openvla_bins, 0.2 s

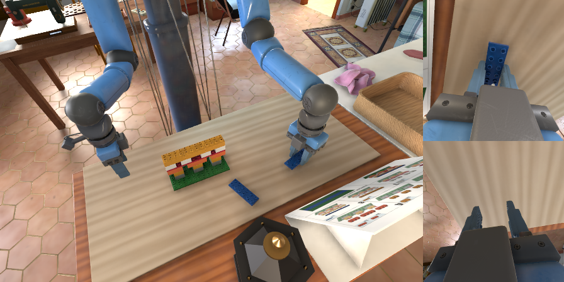R -266 75 672, 7 65 75, 37 68 -63, 48. L 273 48 700, 7 65 75, -60 -57 55, 31. Base. Camera 1432, -7 -65 -75

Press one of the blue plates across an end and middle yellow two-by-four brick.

128 128 128 128 128 128 131 126 126 127 128 128 128 0 128 128 128
